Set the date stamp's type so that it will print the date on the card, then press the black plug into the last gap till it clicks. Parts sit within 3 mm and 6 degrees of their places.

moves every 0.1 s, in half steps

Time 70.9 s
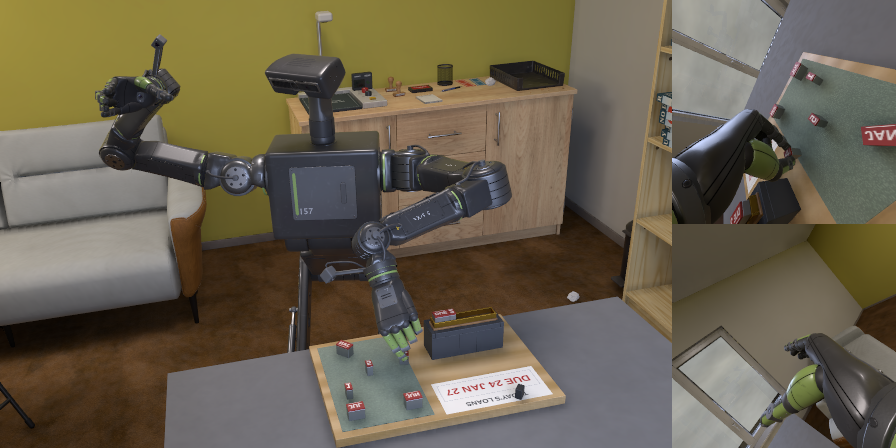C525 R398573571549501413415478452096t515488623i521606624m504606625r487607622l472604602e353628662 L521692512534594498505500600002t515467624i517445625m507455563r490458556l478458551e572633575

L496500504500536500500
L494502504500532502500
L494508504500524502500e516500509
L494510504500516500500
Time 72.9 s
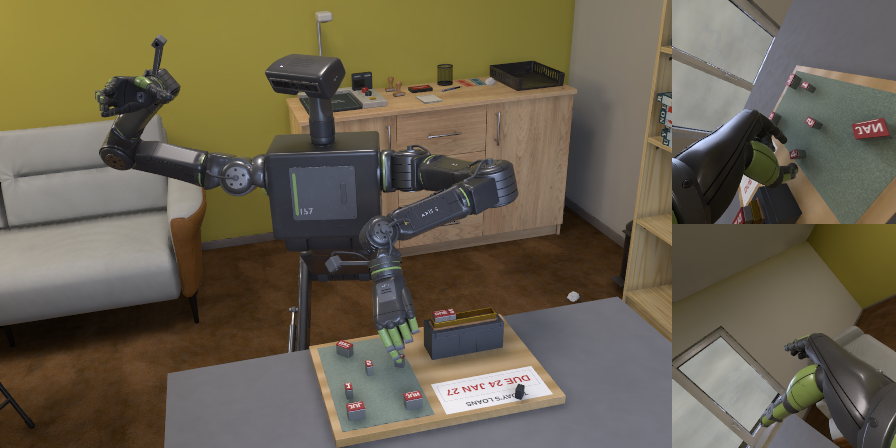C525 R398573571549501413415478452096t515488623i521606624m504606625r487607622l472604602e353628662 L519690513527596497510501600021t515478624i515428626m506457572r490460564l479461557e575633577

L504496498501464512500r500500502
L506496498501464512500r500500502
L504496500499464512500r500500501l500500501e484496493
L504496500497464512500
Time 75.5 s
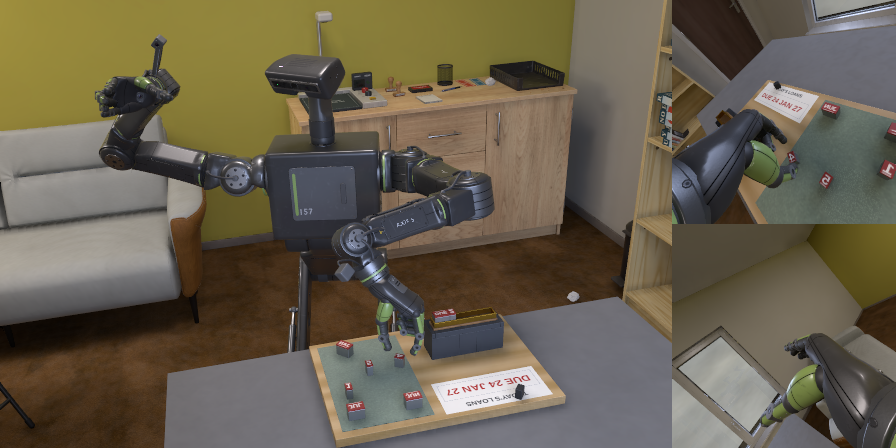C525 R398573571549501413415478452096t515488623i521606624m504606625r487607622l472604602e353628662 L520689513494599484405500532021t515478624i515428626m507456574r490460566l479461560e562637571

L500518502498506500500
L500522502500506500500i500506500
L500518504500506500500t500496500i500504500
L502510504t500496500i500504500
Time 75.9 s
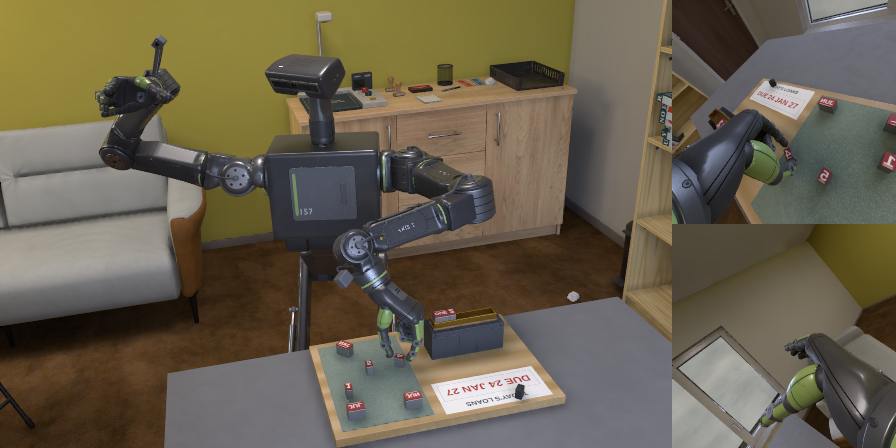C525 R398573571549501413415478452096t515488623i521606624m504606625r487607622l472604602e353628662 L520693513494598484407500536012t515473624i515436625m507456574r490460566l479461560e563639571

L502502502t500496500i501505500
Lt500496500i500504500
Lt500496500i500505500
Lt500498499i500503499
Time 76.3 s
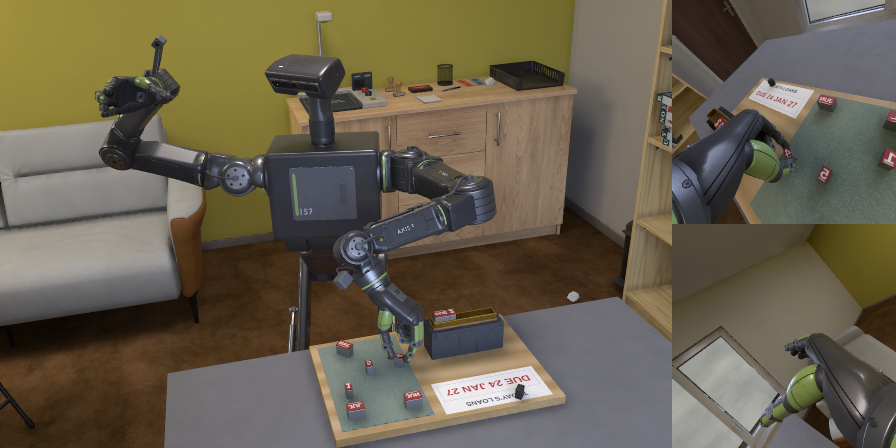C525 R398573571549501413415478452096t515488623i521606624m504606625r487607622l472604602e353628662 L520694514494598484407500537007t515470625i515439626m507456574r490460566l479461560e563639571

Lt501494498i501507498m500500499r500500498l500500499
L502496500t501490497i502510496m500500497r500500497l500500497
L504482500t501489497i502510496r500500497l501500497
L504466502500502500500t501488497i502511497m500500497r500500497
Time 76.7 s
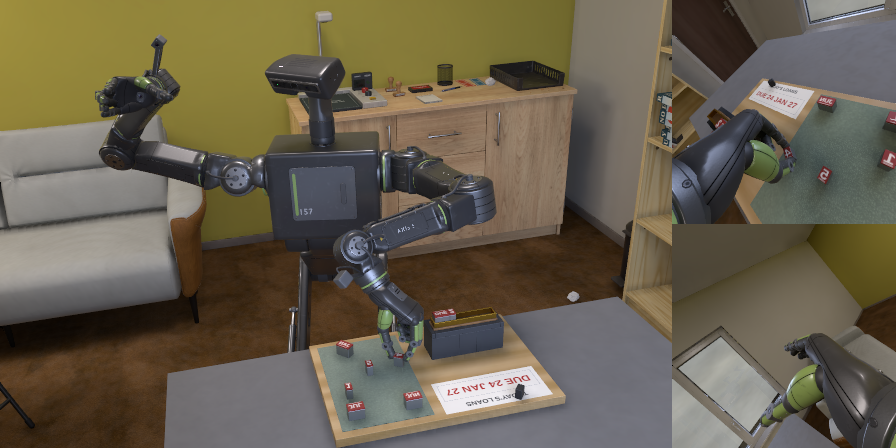C525 R398573570549501413415478452096t515488623i521606624m504606625r487607622l472604602e353628662 L520692513494598484407500537006t515469624i516441625m507456571r490460563l479461557e563639571

L510450506498512498500i501510497m500500497r500500497l501499498e514470509
L516442509496522494500m500500497r500500497l500500498e525462515
L519446511495530490500m500500497r500500497l500500498
L521456511495532490500m500500497r500500497l500500498
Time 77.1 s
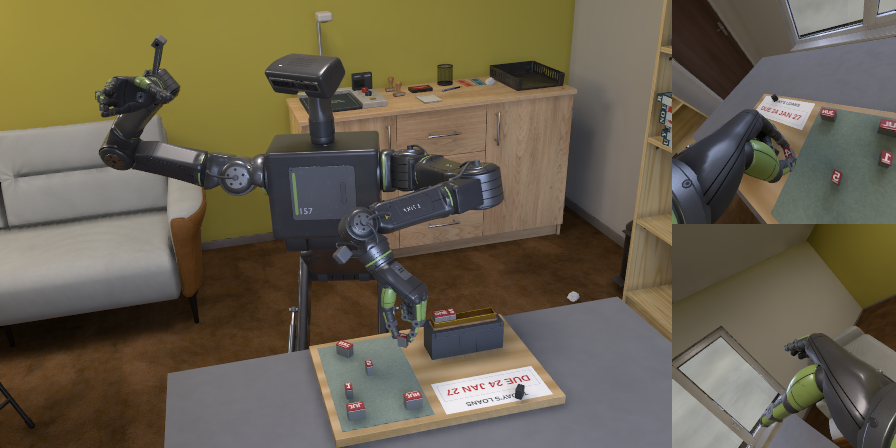C525 R398573571549501413415478452096t515488623i521606624m504606625r487607622l472604602e353628662 L522681515496598482413505550006t515469624i516441625m507456568r490460560l479460555e569632574

L523462513495534490500
L527464513492534492500m500500497r500499498l500499498
L531468516490534492500
L535472518490534492500
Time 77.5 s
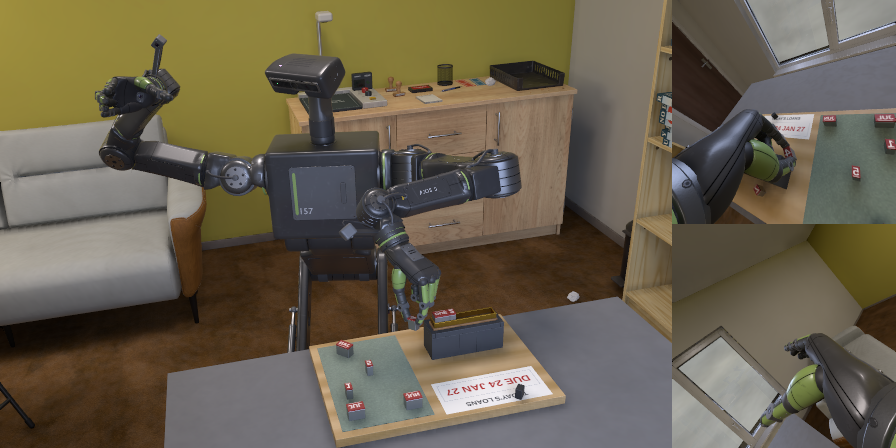C525 R398573571549501413415478452096t515488623i521606624m504606625r487607622l472604602e353628662 L528674517498597478429514569006t515469624i516441625m507456565r490459558l479459552e579629580

L539476518490534494500i502511496m500499498r499499499l500499499
L539480518490534494500e565498553
L541482520490534494500e563504557
L541486520490534494500r500499499
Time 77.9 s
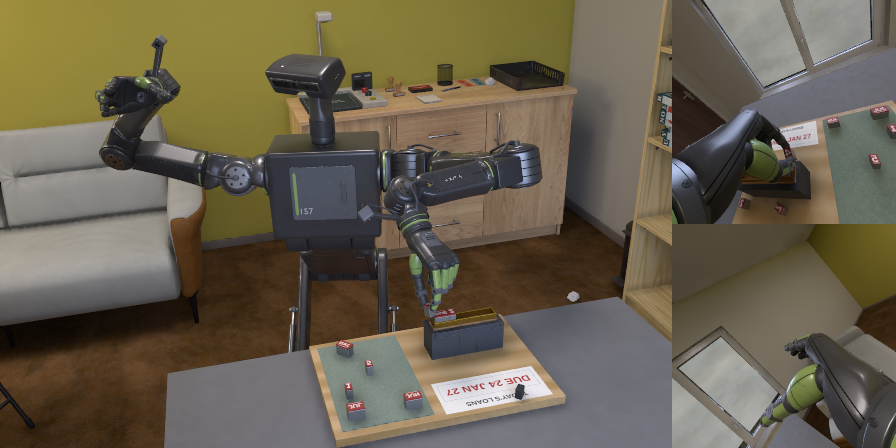C525 R398573571549501413415478452096t515488623i521606624m504606625r487607622l472604602e353628662 L536669521497596471450523584006t515469624i516441625m507455563r490458557l478458551e593629592

L541488520490534496500
L543490520488534495500
L549494522488532497500
L549500522490528497500
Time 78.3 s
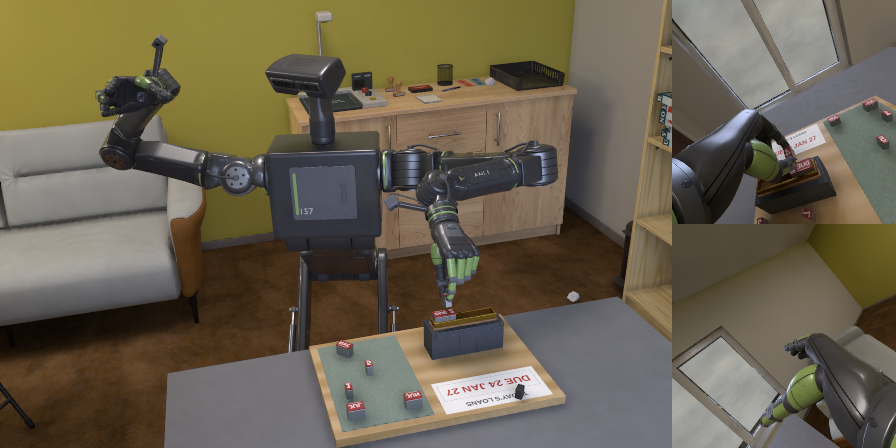C525 R398573571549501413415478452096t515488623i521606624m504606625r487607622l472604602e353628662 L545668525492593465474532591006t515469624i516441625m507455563r490458556l478458551e607636607

L537514518494518500500
L524522509
L510518503500502500500
hold
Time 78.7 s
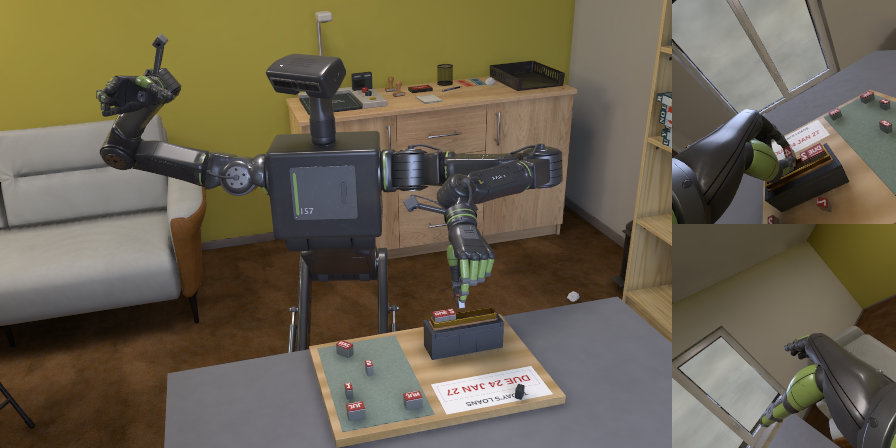C525 R398573571549501413415478452096t515488623i521606624m504606625r487607622l472604602e353628662 L551671528489592463482534592006t515469624i516441625m507455563r490458556l478458551e612640616

hold
hold
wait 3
L500498498
hold
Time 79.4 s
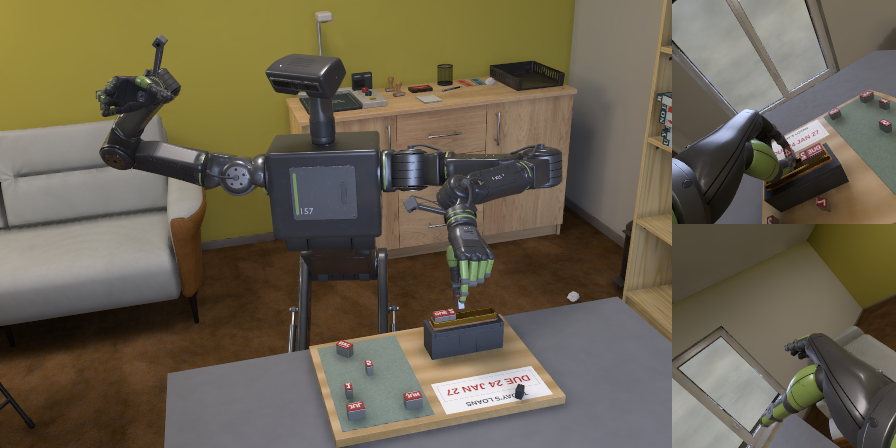C525 R398573571549501413415478452096t515488623i521606624m504606625r487607622l472604602e353628662 L551671528489592463482534592006t515469624i516441625m507455563r490458556l478458551e612640616

hold
L500500500
hold
L500502500
L498510500500496500500
L498520500498492500500
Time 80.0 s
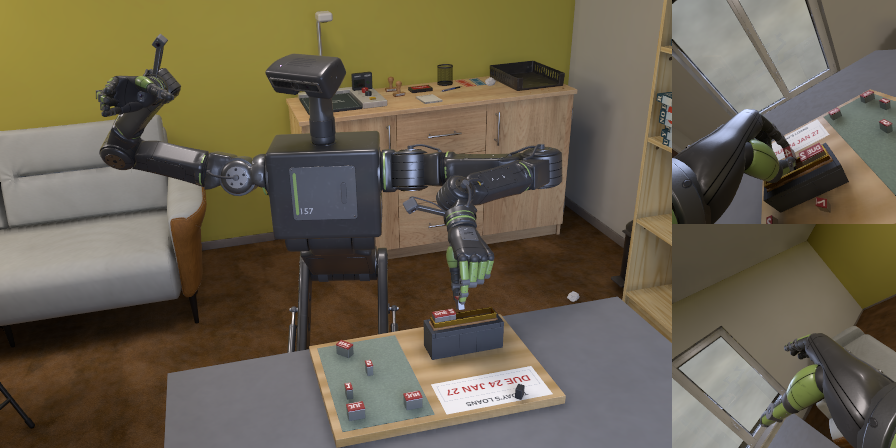C525 R398573571549501413415478452096t515488623i521606624m504606625r487607622l472604602e353628662 L550672528490592463481534592006t515469624i516441625m507455563r490458556l478458551e612641615

L498520500
L498514500500498500500
L498508504502500500500
L498502508506500500500
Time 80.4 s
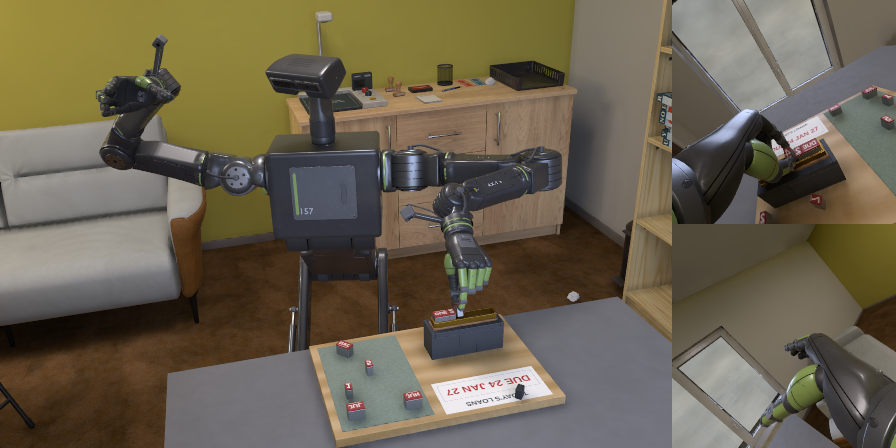C525 R398573571549501413415478452096t515488623i521606624m504606625r487607622l472604602e353628662 L550676528491592463478535591006t515469624i516441625m507455563r490458556l478458551e611641614

L500500502518500503500
L500500494528500505500
L501502490532500508500e487476479
L499504490530500506500
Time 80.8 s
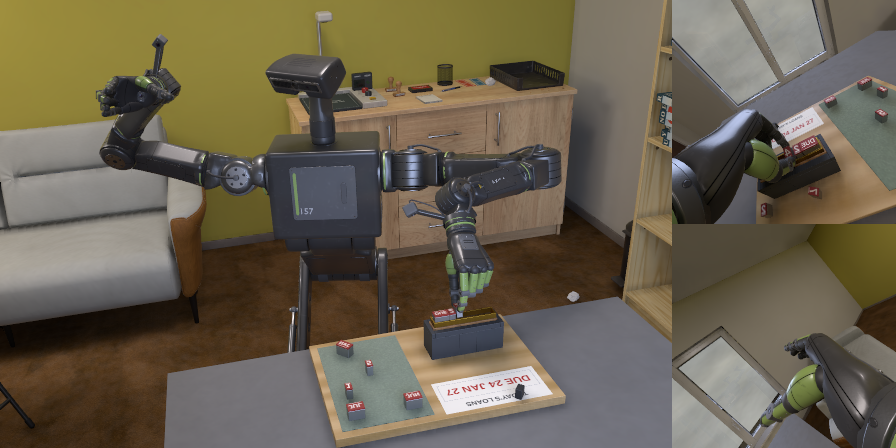C525 R398573571549501413415478452096t515488623i521606624m504606625r487607622l472604602e353628662 L550676528487597479477517596006t515468624i516440625m507455563r490458556l478458551e609638611

L499506488524500505500
L497506488520500505500
L498506492514500503500
L500506494
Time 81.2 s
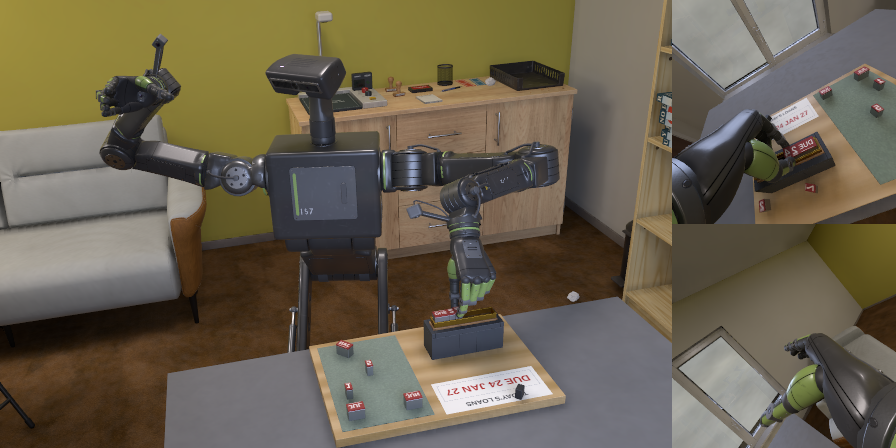C525 R398573571549501413415478452096t515488623i521606624m504606625r487607622l472604602e353628662 L549678526484599494477502597006t515468624i516440625m507455563r490458556l478458551e607636607

L500504496502500500500
Lt503489497r500499500
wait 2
L500498500t501494499i501505499
Lt499500500i500500501r500501500
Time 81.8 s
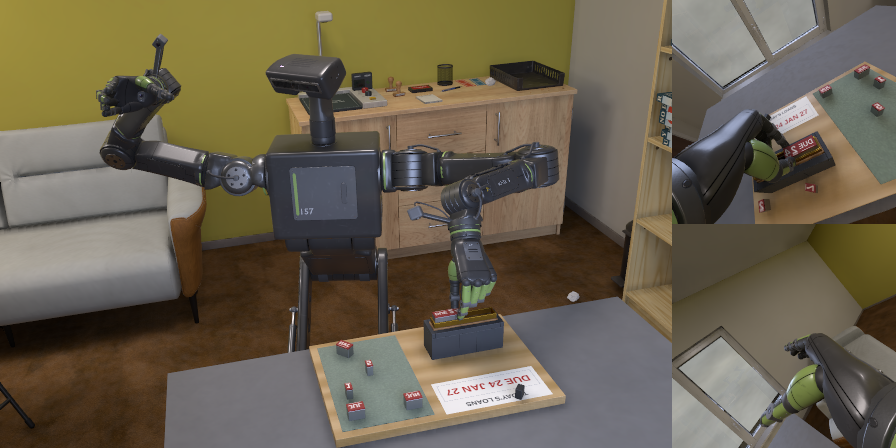C525 R398573571549501413415478452096t515488623i521606624m504606625r487607622l472604602e353628662 L549678526484599495477501597006t515469624i516440625m507455563r490457556l478458551e606636606

L500496500t500502500i500498500
L498494500t500504499i499496499
L496482500t500510500i499489499m500500502r500501502l500501501
L486472499500498500500t500514500i499484500m500503504r500501504l500501504
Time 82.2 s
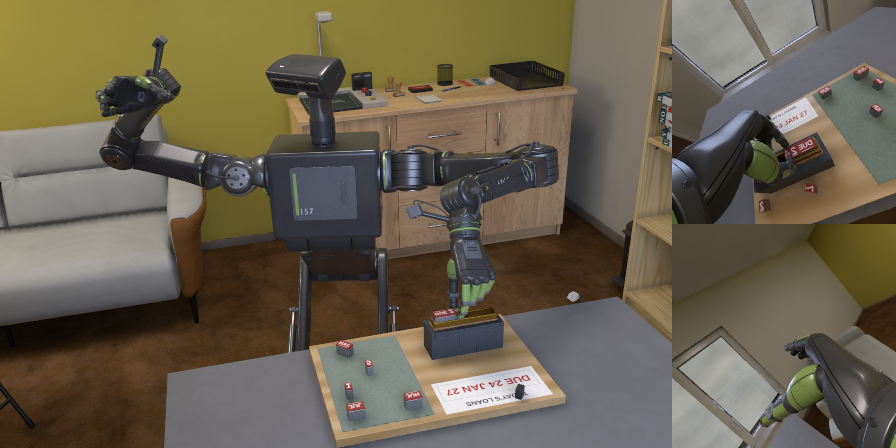C525 R398573571549501413415478452096t515488623i521606624m504606625r487607622l472604602e353628662 L549677526484599495477501597014t515474624i515435625m507455563r490458557l478459551e606635606

L460474500500492502500t500511500m500501505l500501503
L434484501500482504500m499500506r500501506l501501505
L424500500498474506500m499500506
L424514500498468508500m500500506r500500504l501501504e451478445
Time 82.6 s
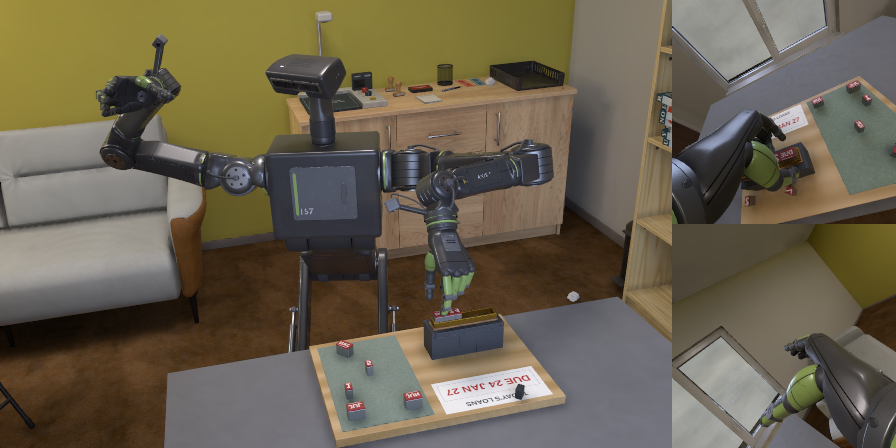C525 R398573571549501413415478452096t515488623i521606624m504606625r487607622l472604602e353628662 L537673526482598492465501594030t515484624i515422625m506456570r490460563l479460557e599631598

L426522502497464510500r500500502l500500502e443480443
L428524502496464510500m500500502r500500502e437486443
L428528502496464508500l500500501
L428528502496464508500
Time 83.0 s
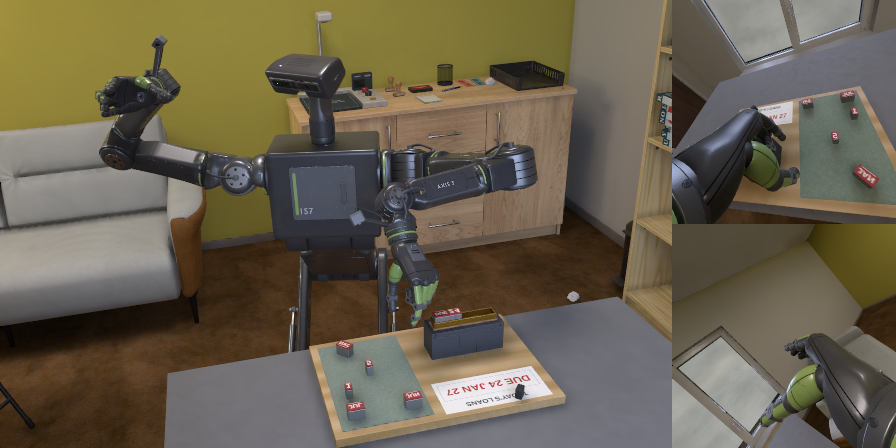C525 R398573571549501413415478452096t515488623i521606624m504606625r487607622l472604602e353628662 L520679526479596484442501581031t515485624i515422625m506456574r490460566l479461559e586628585

L428526500496466508500
L428526500496466508500
L426528502494468506500e408506455
L428528502494474506500e410508463
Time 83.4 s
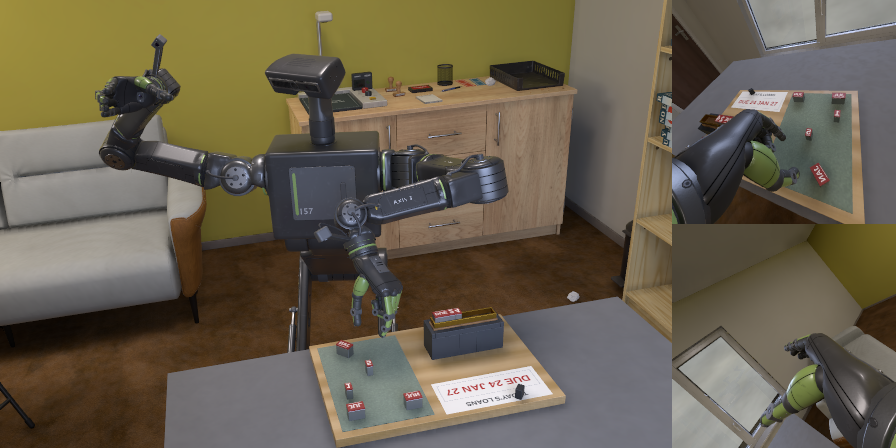C525 R398573571549501413415478452096t515488623i521606624m504606625r487607622l472604602e353628662 L504685525479595475423500564031t515485624i515422625m506457574r490460566l479461560e567630574

L444524501498484504500
L464516502
L486508501500498500500
hold
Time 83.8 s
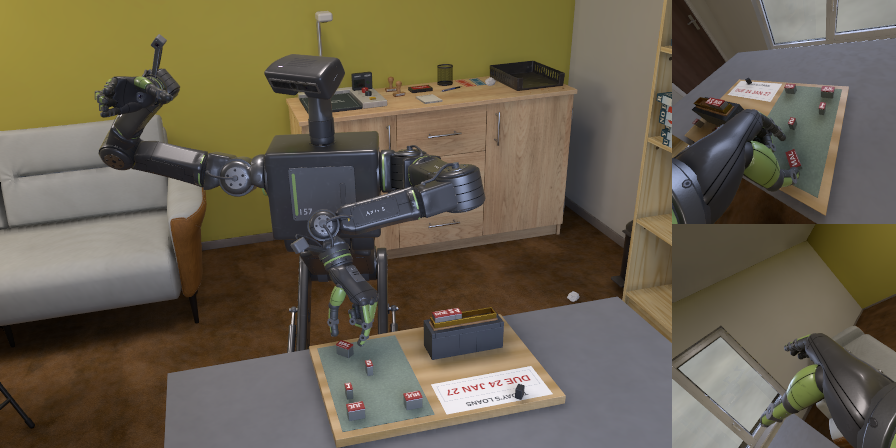C525 R398573571549501413415478452096t515488623i521606624m504606625r487607622l472604602e353628662 L495689525480594472419500558031t515485624i515422625m506457574r490460566l479461560e557632570

hold
L502498502
hold
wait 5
L504498502
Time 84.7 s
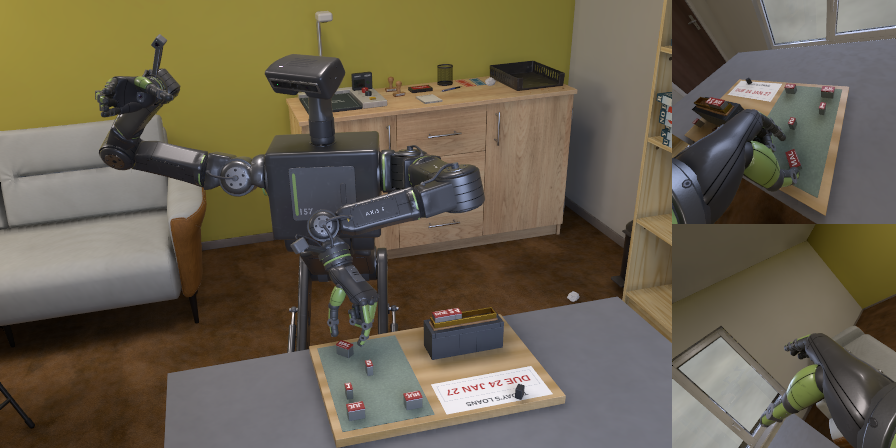C525 R398573571549501413415478452096t515488623i521606624m504606625r487607622l472604602e353628662 L495689525480594472419500558031t515485624i515422625m506457574r490460566l479461560e557632570

hold
hold
hold
L496506502t500495500i500505500
L492516502
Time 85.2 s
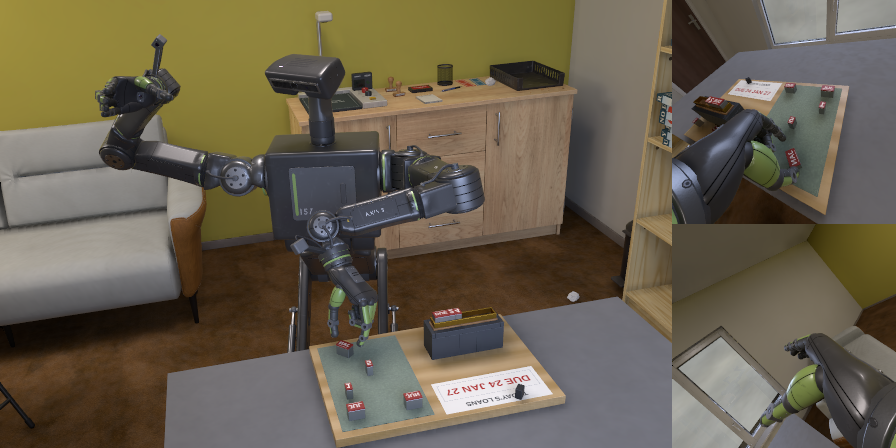C525 R398573571549501413415478452096t515488623i521606624m504606625r487607622l472604602e353628662 L494690525480594472419500558027t515482624i515425625m506457574r490460566l479461560e557632570

L494520500i500505500
L500518500t500496500i500505500
L502510500i500505500
L502504502t500497500i500505500
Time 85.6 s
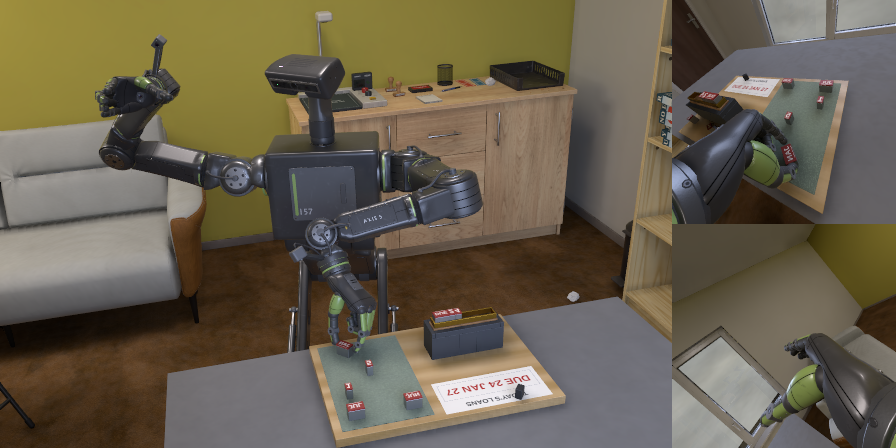C525 R398573571549501413415478452096t515488623i521606624m504606625r487607622l472604602e353628662 L494694525480594472419500558020t515478624i515430625m506457574r490460566l479461560e555634569

Lt500497500i500505500
L502498502t500496500i500505500
Li500505500
Lt500499500i500503499
Lt501495499i501506498m500500499r500500499l500500499
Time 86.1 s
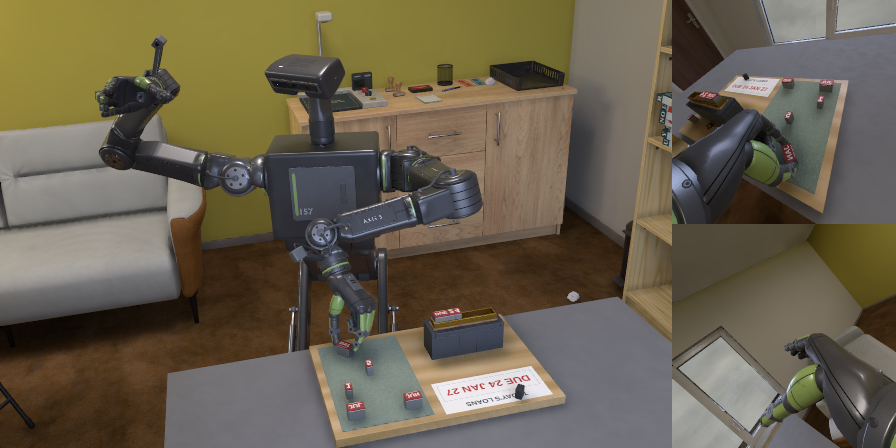C525 R398573571549501413415478452096t515488623i521606624m504606625r487607622l472604602e353628662 L494694525480594472419500558016t515476624i515434626m506457574r490460566l479461560e555635569

L502490500500504500500t501490498i502510497m500500497r500500497l501500497
L504484500500508500500t501488497i501511497
L504486500500516502500i501511497m500500497r500500497l501499497
L506492498500526502500m500500497r500500497
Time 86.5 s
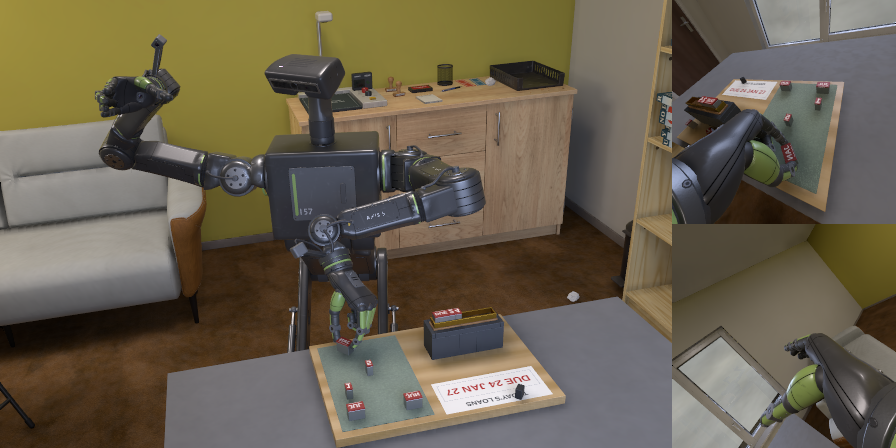C525 R398573571549501413415478452096t515488623i521606624m504606625r487607622l472604602e353628662 L494692525478594474422500563015t515475624i515435625m506456571r490460563l479460557e558634570

L506496498498534500500m500500497r500500497l500500498e535492512
L506498498498536500500m500500497r500500497l500500498
L504498500500536500500
L504500500500536500500m500500497r500499497l500499498
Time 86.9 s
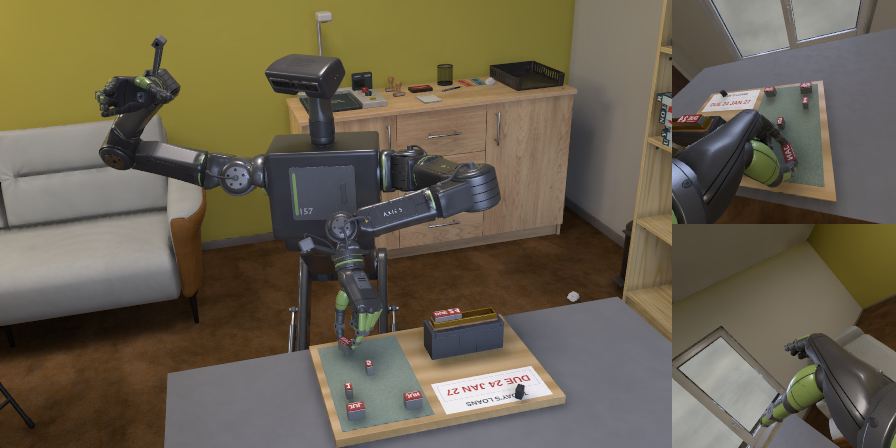C525 R398573571549501413415478452096t515488623i521606624m504606625r487607622l472604602e353628662 L495691525472594480441500581015t515475624i515435625m506456567r491460560l479460554e566633573

L504500498500538500500
L504500498500538500500m500500497l500499498
L504498498500536500500r499499498e533502516
L502498498500536502500
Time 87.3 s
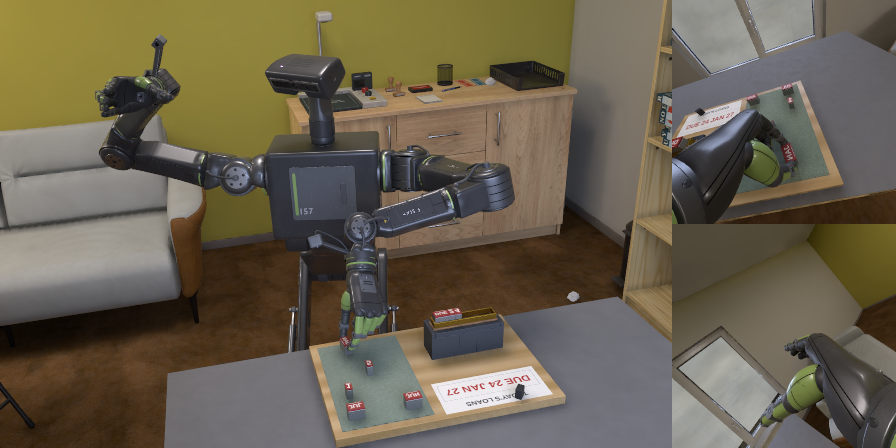C525 R398573571549501413415478452096t515488623i521606624m504606625r487607622l472604602e353628662 L495692525468594489466500594015t515475624i515435625m506456564r490459557l478459552e574634576

L502500498500536502500m500499499r499499499l500499499
L504502500500536500500
L504500498500536500500e521500513
L502500498500536500500
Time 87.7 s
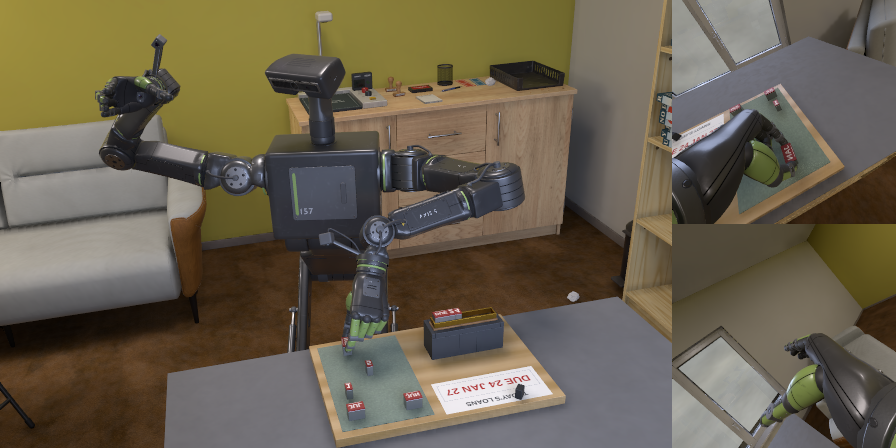C525 R398573571549501413415478452096t515488623i521606624m504606625r487607622l472604602e353628662 L495692525466594498493500600015t515475624i515435625m506455563r490458556l478458551e580635579

L502500498498538500500
L502500500500538500500
L504498498500534500500
L502500498500530502500
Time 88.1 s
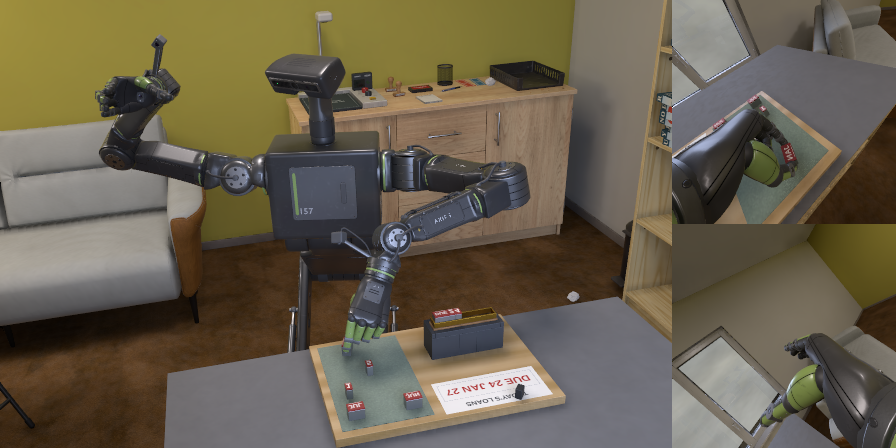C525 R398573571549501413415478452096t515488623i521606624m504606625r487607622l472604602e353628662 L495693524467594507520500598015t515475624i515435625m506455563r490458556l478458551e583636581

L502504500498522502500
L502506500498514500500
hold
hold
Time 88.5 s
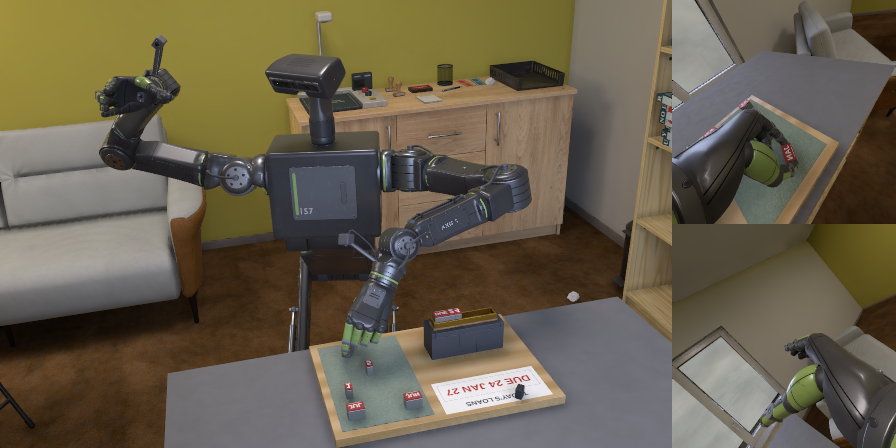C525 R398573571549501413415478452096t515488623i521606624m504606625r487607622l472604602e353628662 L495694524468594510532500595015t515475624i515435625m506455563r490458556l478458551e584638581

L502500500
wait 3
L502498502t500495499i501506499
Lt499500500i500501500
L502496502t500502500i500498500
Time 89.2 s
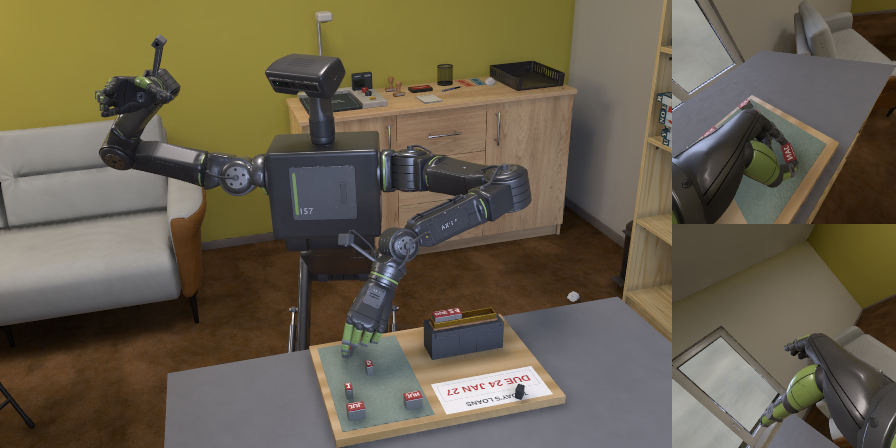C525 R398573571549501413415478452096t515488623i521606624m504606625r487607622l472604602e353628662 L495694524468594510531500595016t515476624i515434625m506455563r490458556l478458551e584638581

L502494500t500504500i500496500
L502488500t500504500i500496500
L502482502i500495500m500500501r500500501l500500501e500488502
L502480502t500501500i500496500m500501505r500500503l501502503e502484504
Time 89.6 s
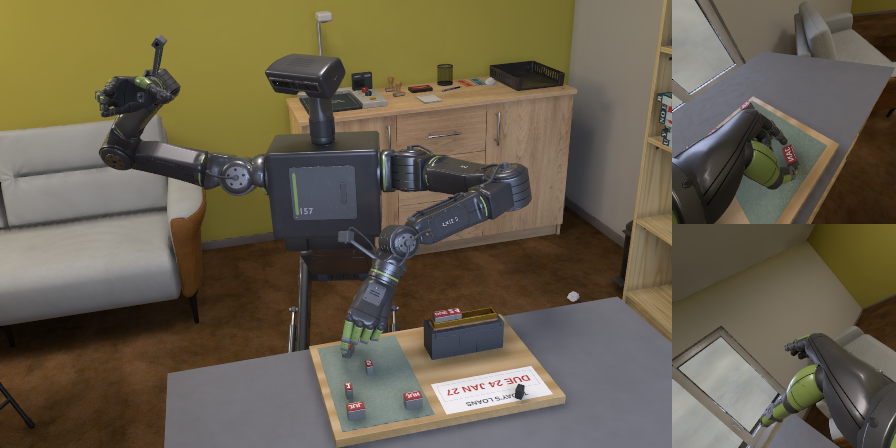C525 R398573571549501413415478452096t515488623i521606624m504606625r487607622l472604602e353628662 L495692524468594510531500595023t515480624i515430625m506455563r490458556l478458551e584637582

L500482502i500497500m500500506r500501504l501503504
L500488500m500500506r500501507l500501504
Lm500500506l500500502
Lr500500504l500500502
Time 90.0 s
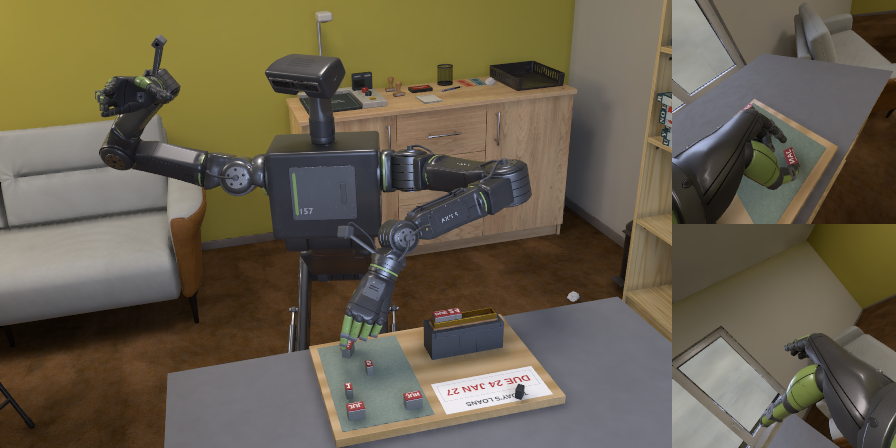C525 R398573571549501413415478452096t515488623i521606624m504606625r487607622l472604602e353628662 L495690524468594510531500595024t515480624i515427625m507456571r490459563l478460556e584635582

Lr500500502
L502498502i500501500m500500502r500500502l501501503
L502496502500496500500t501495500i501506499m499500500r500500501l501501502
L502494502500488500500t500498501i500502500m500500501l501501502
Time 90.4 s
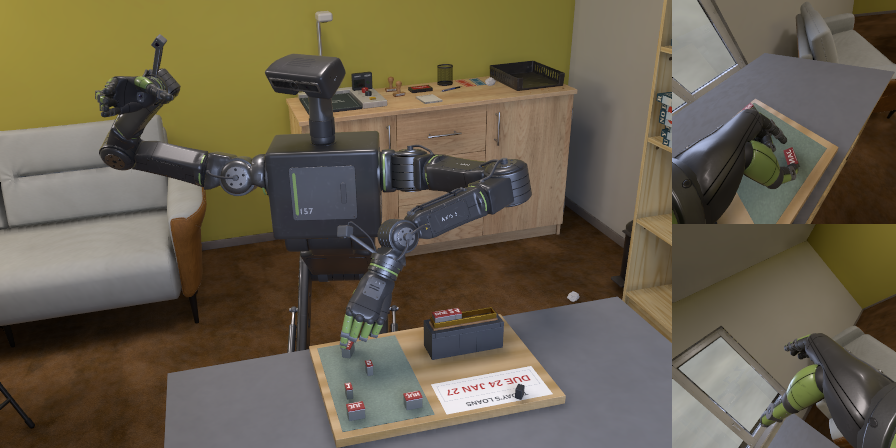C525 R398573571549501413415478452096t515488623i521606624m504606625r487607622l472604602e353628662 L495689524468594509529500596020t515478624i516430625m506456574r490459566l479461559e584635582

L502496502500480500500t500497500i500504500m500500499
L502498504500472500500t500501500i500498500m500500501
L504498504500466500500i500499500
L502498504500464500500
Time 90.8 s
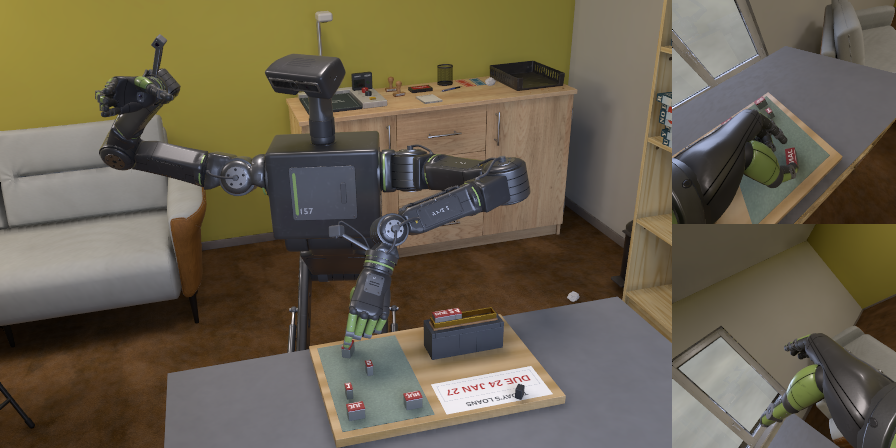C525 R398573571549501413415478452096t515488623i521606624m504606625r487607622l472604602e353628662 L495689525466594502507500600021t515478624i515429625m506456575r490459566l479461559e583634581

L500498502500464500500
L502498502500464502500e477488489
L502496502500462502500
L502496504500462500500
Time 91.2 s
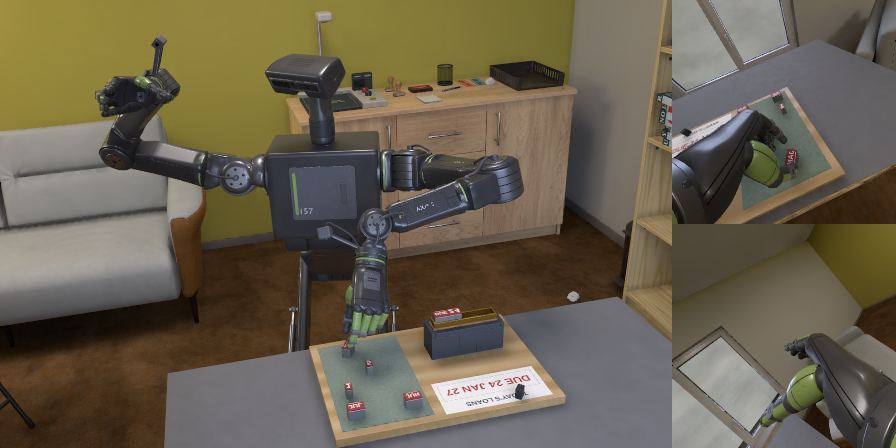C525 R398573571549501413415478452096t515488623i521606624m504606625r487607622l472604602e353628662 L495689524466594492480501598021t515478624i515428625m506456575r490459566l479461559e579632579

L502498504500464500500
L502498502500464500500
L500500502502464500500
L500498502502464500500e461492484
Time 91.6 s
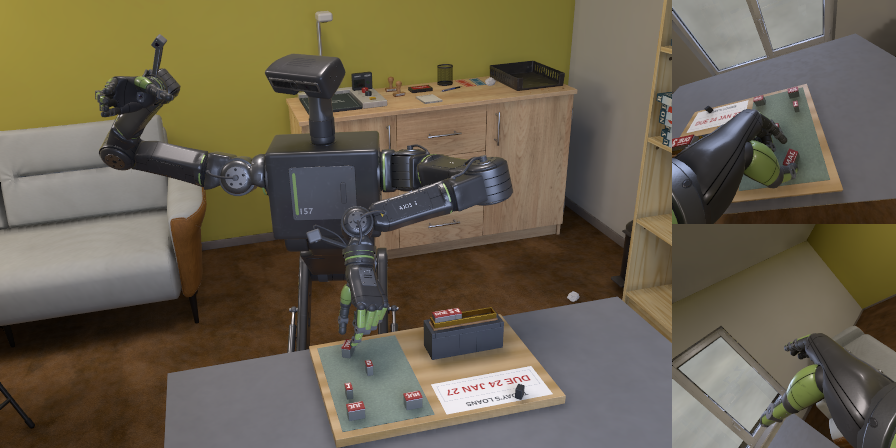C525 R398573571549501413415478452096t515488623i521606624m504606625r487607622l472604602e353628662 L495689525470594484454500589021t515478624i515428625m506456575r490459566l479461559e572631576

L502498504500464500500
L502498504500464500500
L502500502500464500500
L502500502500464500500e459492488
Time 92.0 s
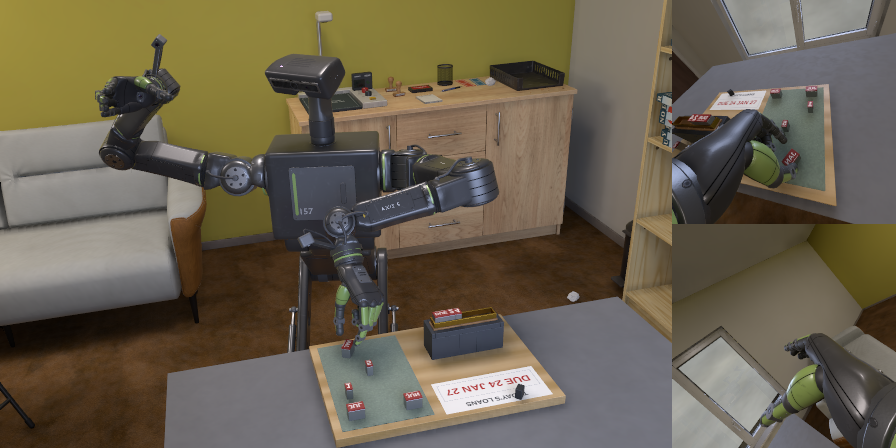C525 R398573571549501413415478452096t515488623i521606624m504606625r487607622l472604602e353628662 L495689525475594476432500573021t515478624i515428625m506456575r490459566l479461559e564630573

L500498504500464500500
L500496504500464500500
L500498502500464500500
L502500502500464500500
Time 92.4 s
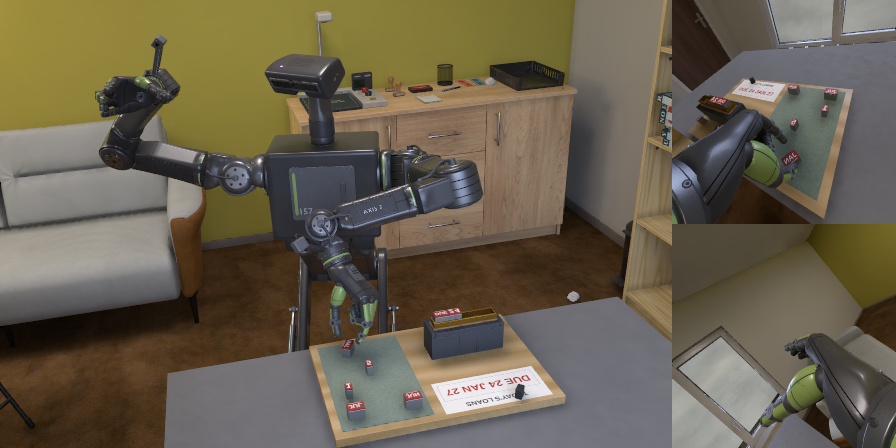C525 R398573571549501413415478452096t515488623i521606624m504606625r487607622l472604602e353628662 L495688525482594470414500552021t515478624i515428625m506456575r490459566l479461559e556630570

L502500502502466500500
L502498502500468500500
L502500502500476500500
L502502502500486500500
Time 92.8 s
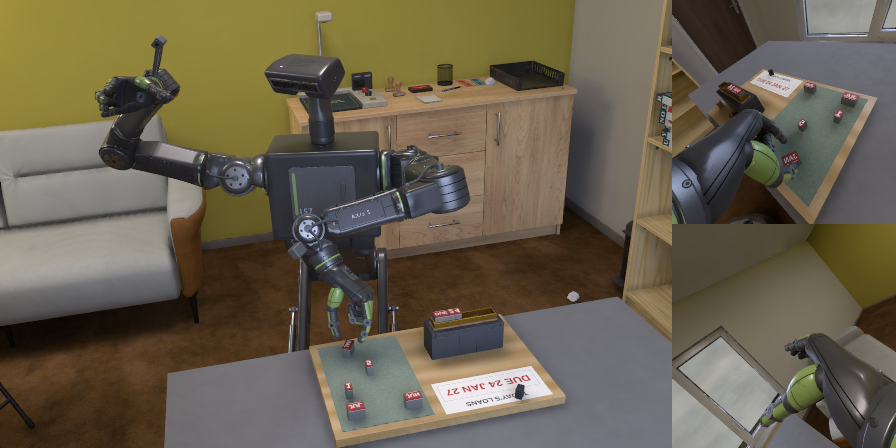C525 R398573571549501413415478452096t515488623i521606624m504606625r487607622l472604602e353628662 L496689525489594468406500533021t515478624i515428625m506456575r490459566l479461559e549631569

hold
hold
hold
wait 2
L500508502t500495500i500505500e496498500
